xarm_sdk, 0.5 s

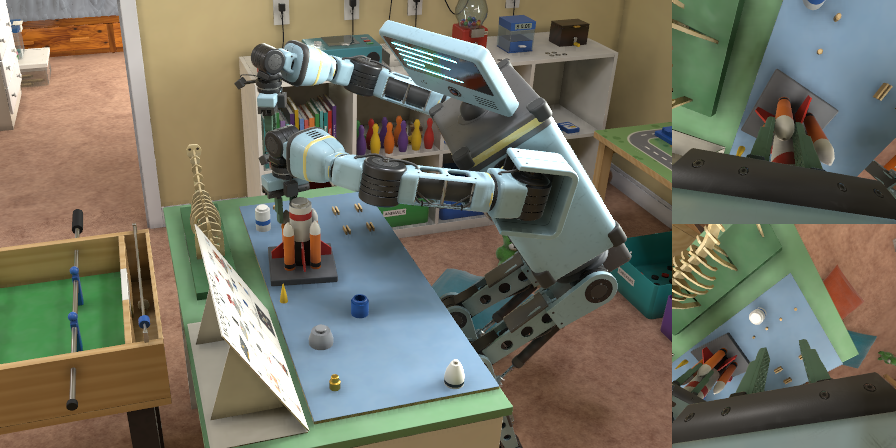R 657 -225 272, 0 0 -100, -18 -98 0, 42. L 625 34 144, 0 0 -100, -93 -37 0, 25. Base. Camera 642 1802 1096, -7 -87 -48, -100 8 0
right.set_servo_cartesian([656.9, -225.3, 271.9, -180.0, 0.0, -10.6])
right.set_gripper_position(328)
left.set_servo_cartesian([624.7, 33.7, 143.9, 179.9, 0.1, -68.1])
left.set_gripper_position(197)
base.move(0.0, 0.0, 0.0)

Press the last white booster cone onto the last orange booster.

right.set_servo_cartesian([659.2, -225.5, 270.0, -180.0, 0.1, -10.6])
left.set_servo_cartesian([625.3, 34.6, 135.8, 179.4, 0.7, -68.2])
left.set_gripper_position(2)
base.move(-0.1, 0.1, 0.0)
